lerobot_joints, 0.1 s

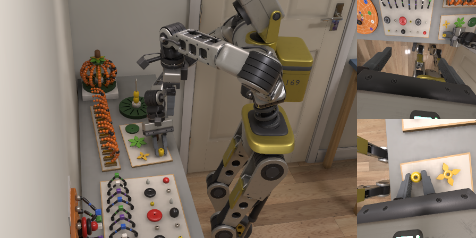R joints 46 24 -79 91 -109 63 -50, 356 18 25, -15 44 -88, 94 33 0, 24. L joints -22 132 44 119 130 -83 50, 336 225 408, 0 0 -100, 0 -100 0, 110. Torso joints 455. Base. Camera 373 1330 1160, -5 -80 -60, -100 2 5
{"right_j1.pos": 46.3, "right_j2.pos": 24.1, "right_j3.pos": -78.7, "right_j4.pos": 91.0, "right_j5.pos": -108.5, "right_j6.pos": 63.4, "right_j7.pos": -50.0, "right_grip.pos": 21, "left_j1.pos": -21.7, "left_j2.pos": 131.5, "left_j3.pos": 43.7, "left_j4.pos": 119.1, "left_j5.pos": 130.2, "left_j6.pos": -83.5, "left_j7.pos": 50.4, "left_grip.pos": 100, "t1.pos": 455.2, "forward.pos": 0.0, "left.pos": 0.0, "turn_left.pos": 0.0}

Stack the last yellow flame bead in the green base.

{"right_j1.pos": 47.4, "right_j2.pos": 25.0, "right_j3.pos": -78.2, "right_j4.pos": 93.2, "right_j5.pos": -107.9, "right_j6.pos": 64.8, "right_j7.pos": -48.8, "right_grip.pos": 1, "left_j1.pos": -21.7, "left_j2.pos": 131.5, "left_j3.pos": 43.7, "left_j4.pos": 119.1, "left_j5.pos": 130.2, "left_j6.pos": -83.5, "left_j7.pos": 50.4, "left_grip.pos": 100, "t1.pos": 455.2, "forward.pos": 0.0, "left.pos": 0.0, "turn_left.pos": 0.0}
